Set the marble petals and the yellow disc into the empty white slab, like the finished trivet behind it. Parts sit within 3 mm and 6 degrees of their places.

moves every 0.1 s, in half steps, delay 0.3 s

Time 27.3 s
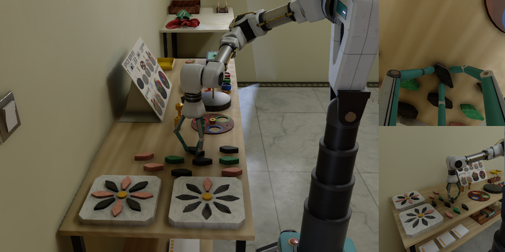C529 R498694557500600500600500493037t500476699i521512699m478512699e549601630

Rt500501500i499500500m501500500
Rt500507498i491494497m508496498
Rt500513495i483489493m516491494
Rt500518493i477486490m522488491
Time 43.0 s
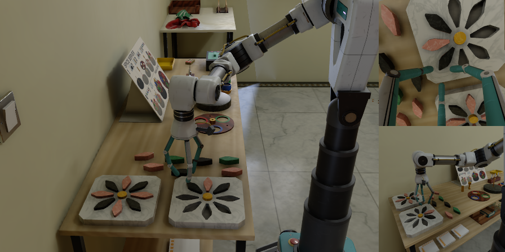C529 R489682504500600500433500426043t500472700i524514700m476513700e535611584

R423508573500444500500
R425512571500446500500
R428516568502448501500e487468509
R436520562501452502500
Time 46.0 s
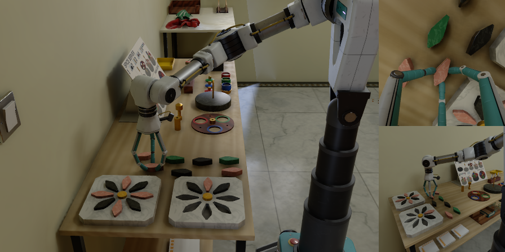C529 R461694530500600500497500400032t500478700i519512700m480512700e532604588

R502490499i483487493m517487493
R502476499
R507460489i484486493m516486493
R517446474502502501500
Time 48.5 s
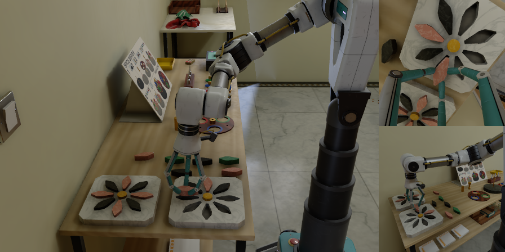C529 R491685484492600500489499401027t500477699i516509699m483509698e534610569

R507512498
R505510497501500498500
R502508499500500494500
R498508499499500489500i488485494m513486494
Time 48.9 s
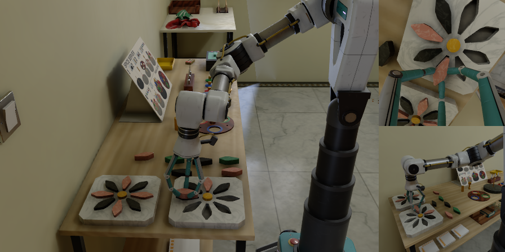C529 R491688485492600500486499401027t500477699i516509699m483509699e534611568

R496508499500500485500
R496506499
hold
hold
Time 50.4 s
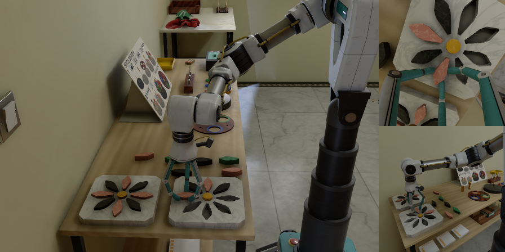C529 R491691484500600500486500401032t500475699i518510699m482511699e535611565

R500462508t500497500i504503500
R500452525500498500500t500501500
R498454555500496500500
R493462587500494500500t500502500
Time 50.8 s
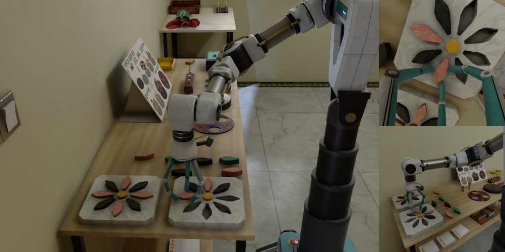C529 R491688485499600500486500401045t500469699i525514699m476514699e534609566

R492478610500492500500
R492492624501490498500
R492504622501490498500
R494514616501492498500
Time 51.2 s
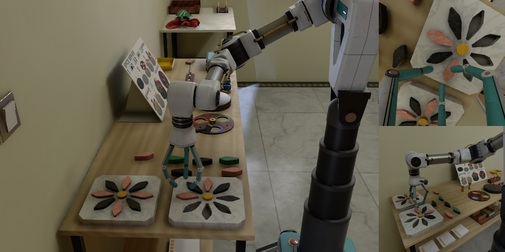C529 R490682496499600500489500401044t500472699i525514699m476514699e533608578

R495524596500492500500
R498530572
R499526543
R499516520e502498515
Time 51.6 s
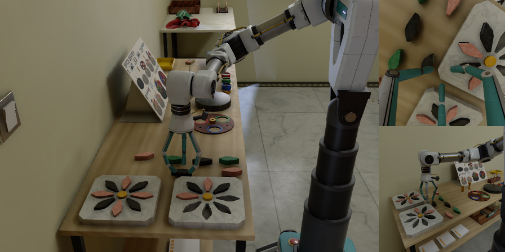C529 R489684515500600500494500400044t500472699i525514699m476514699e535608595

hold
hold
hold
hold
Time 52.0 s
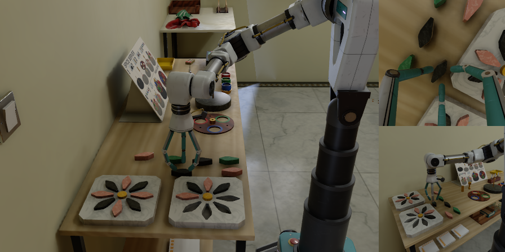C529 R489687521500600500495500400044t500472699i525514699m476514699e537609599

R502512499
R503526497500502500500
R503534497
R501532498502502501500
hold
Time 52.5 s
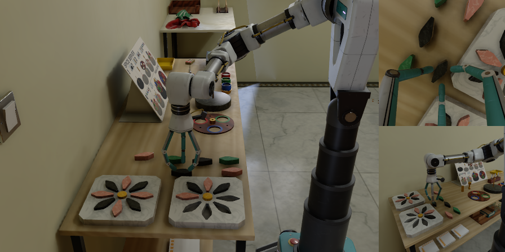C529 R488688521500600500495500400044t500472699i525514699m476514699e537609599

R502510499
hold
hold
hold
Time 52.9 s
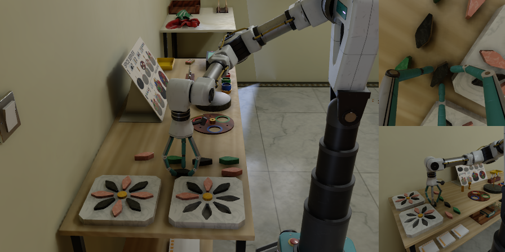C529 R488693521500600500494500400044t500472699i525514699m476514699e538611598

Rt500502500i499499500m502499500
Rt500504500i497498500m504498500
Rt500504500
Rt500504500i497498500m503498500
Rt500504500i497498500m503498500
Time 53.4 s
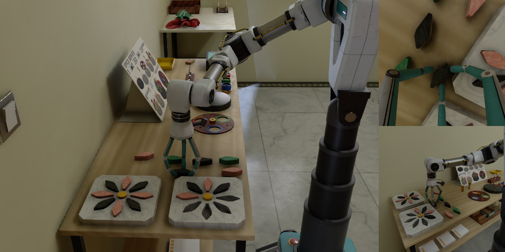C529 R488694521500600500494500400040t500474699i524513699m478513699e538611598

Rt500504500i497498500m503498500
Rt500499500i497498500m499500500
Rt500503499i497498499m504498499
Rt500510497i489494497m512493496
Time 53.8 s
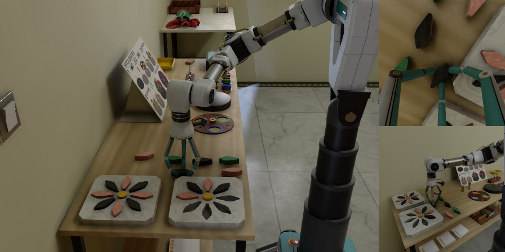C529 R489693521500600500494500400033t500477700i520511699m480512699e538611598

Rt500516495i484491494m518490494
R501496498t500512497i488492496m512491496
R501484498
R503470495500502500500t500512497i489491496m511490496
R511454482500508500500
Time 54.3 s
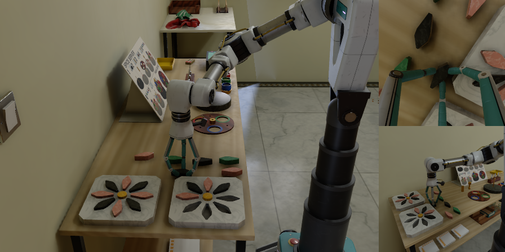C529 R488694521500600500494500400028t500479699i517511698m484511699e538611598

R524448465500514500500i488490495m511489495
R540448436501524498500t500514496i487489495m513488495
R554454413499534498500t500516495i485488494m515487494
R563464397499542496500t500517495i484488494m516487494
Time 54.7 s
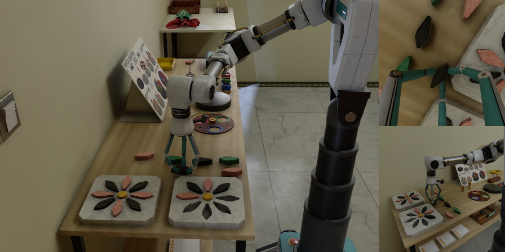C529 R490688519500600500491500400028t500479699i517511698m483511699e537610597

R568474392499546496500
R568482390500546494500t500516495i485487494
R569488388497546495500m515486493
R569494388497548495500e511526418
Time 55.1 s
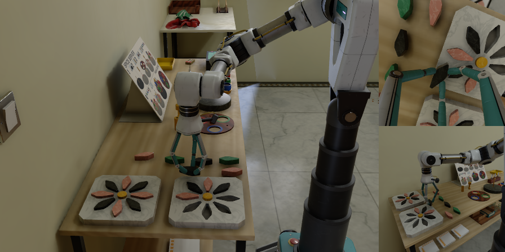C529 R499682504502600500471500404028t500479699i517511698m484510699e536612588

R568500390497546495500
R564506397495544495500
R560510406495540497500
R549516424497532497500i486487494m514486494
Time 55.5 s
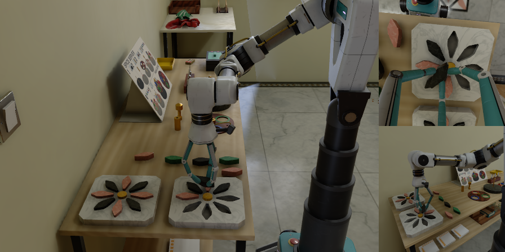C529 R509681487504600498447500415027t500478699i517510698m484510698e538616574

R538520444498524499500
R524516465498514499500
hold
hold
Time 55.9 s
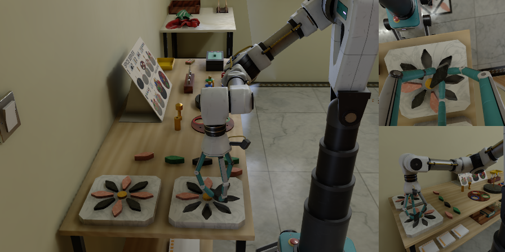C529 R518683473505600495431500427028t500478699i517510698m484510698e541621564

hold
Ri487486494m513485494
hold
R502502501500498500500
R502508499500494500500
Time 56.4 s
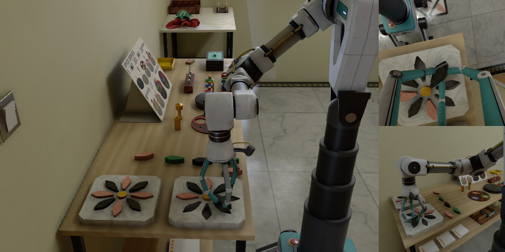C529 R519685471505600494429499429028t500478699i517509698m483509698e542622563

R502514499
R502516499500494500500
R502516499
R499512502
R498510501501500502500
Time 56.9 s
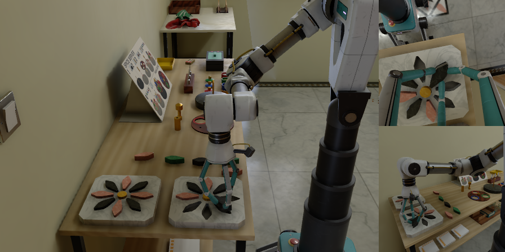C529 R519687471506600494431499427028t500478699i517509698m483509698e543622563

R499510502505500505500
R502510499509500506500
R505508495510500509500i488487495m512485495
R505506495510500509500
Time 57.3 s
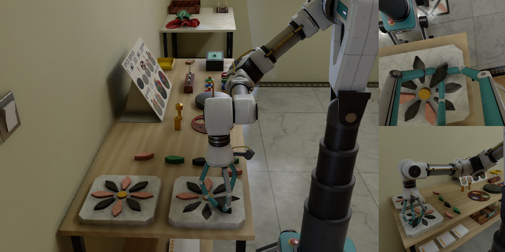C529 R519689472505600495432499427028t500478699i517509698m483509698e543623563

R503504495
hold
hold
hold
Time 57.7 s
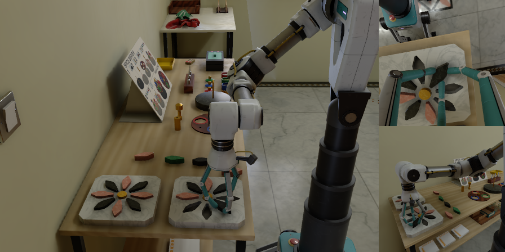C529 R519690471500600500432500427028t500477699i517509698m483509699e543622560

R502500499t500513496i492490496m509489495
Rt500505499i497497499m503496499
Rt500499500i501500500m499500500
R502500501t500499500i501501500m499501500
Rt500499500i502501500m498501500
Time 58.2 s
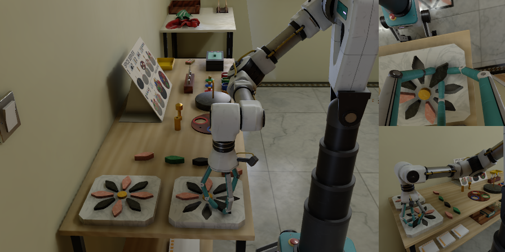C529 R519691471500600500432500427028t500477699i517509698m483509699e543622560

Rt500498500i502501500m498501500
Rt500496500i503501500m496502500
Rt500495500m496502500
R502500499m496502500
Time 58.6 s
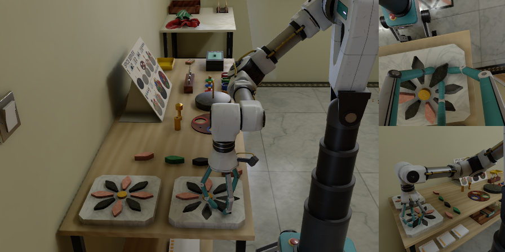C529 R519691471500600500432500427032t500475699i519511698m482510699e543622560

R502498499t500497500
R502486499m498500501
R502470501t500499500
R505454514500494500500t500502500i501501500m498501500
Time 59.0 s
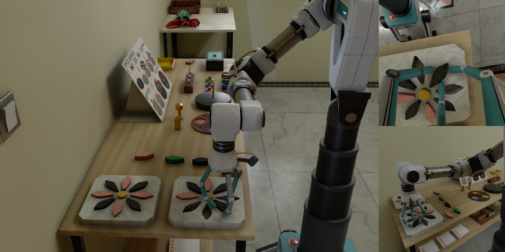C529 R519691471500600500432500427040t500471699i522511698m478512699e543622560

R510448534500484500500i502502501
R517454562500470500500m499502500
R523464587500458500500i502502501e481486594
R526478604500452500500e485486610
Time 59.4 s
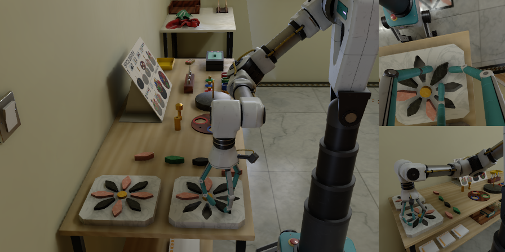C529 R520686472500600500433500426042t500471699i522512699m476513699e542621562

R529488611500448500500
R530496613502446499500
R530502612502446499500
R530510612502446499500
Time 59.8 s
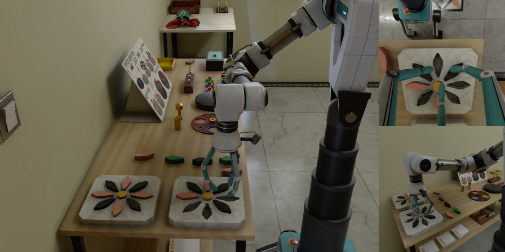C529 R523681486499600500451499413044t500472699i524514700m475514699e540619578

R529514609501448498500
R529518603501450498500
R525522593500454500500
R520526574502464501500
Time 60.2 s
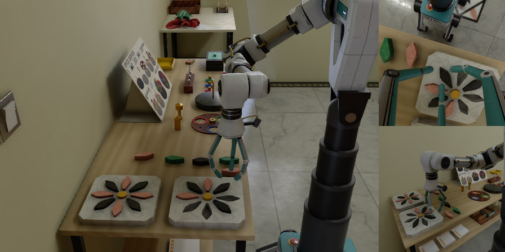C529 R527682504499600500479500402044t500472699i524514700m475514699e541617597

R515526554502474501500
R511520530502484499500
hold
hold
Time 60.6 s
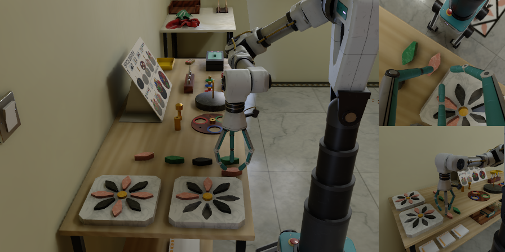C529 R531685519499600500503500400044t500472699i524514700m475514699e545615610

R502500499500500500500
R501498498
hold
R501504498
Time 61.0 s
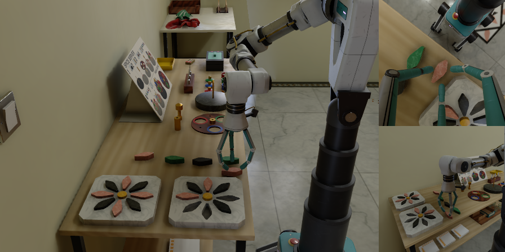C529 R532688522500600500508500400044t500472699i524514700m475514699e546615612

R501518498
R501530498
R501532498
R501526498
R503516497
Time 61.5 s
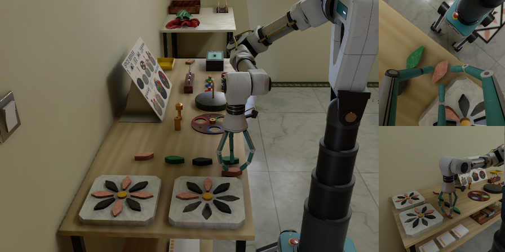C529 R531690522500600500508500400044t500472699i524514700m475514699e547616612

hold
R502502499
hold
hold
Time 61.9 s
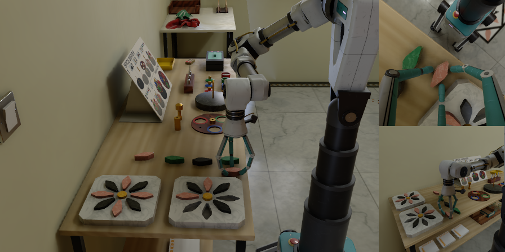C529 R531693522500600500508500400044t500472699i524514700m475514699e548617612

Rt500504501i495497500m504498500
hold
Rt500504500m504498500
Rt500506500i495497500m504498500
Rm504498500
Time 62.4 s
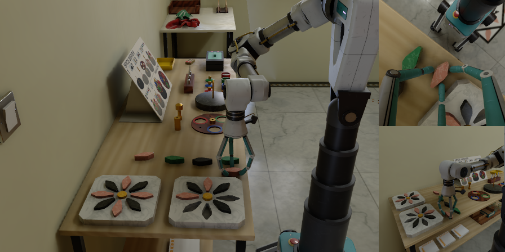C529 R531694522500600500508500400037t500475700i521512700m478513699e548617612

Rt500500499i499500500m504498500
Rt500504498i495497498m504497499
Rt500511497i487492495m511493496
Rt500518495i480487492m517490493
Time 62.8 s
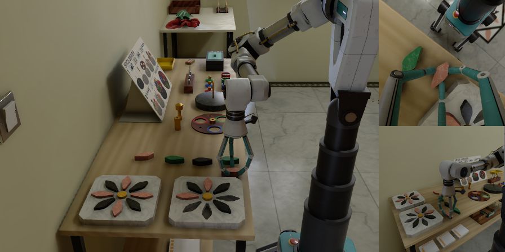C529 R531694522500600500508500400032t500477700i519512700m481511700e548617612

Rt500519495i480486492m519488493
R501490498t500518494i482485492m517488493
R501478498i483485493m515487494
R499460489i483484493
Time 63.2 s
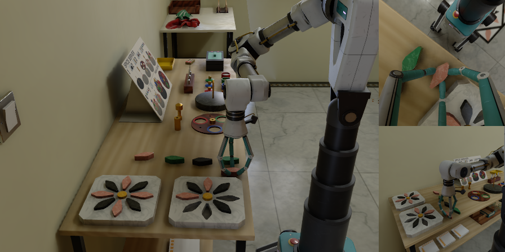C529 R531694522500600500508500400026t500479699i515511699m485511698e548617612

R499446473500502500500
R494440443501504498500
R487444410501506496500e454484417
R482456381502506494500t500518495i484483493m514486494
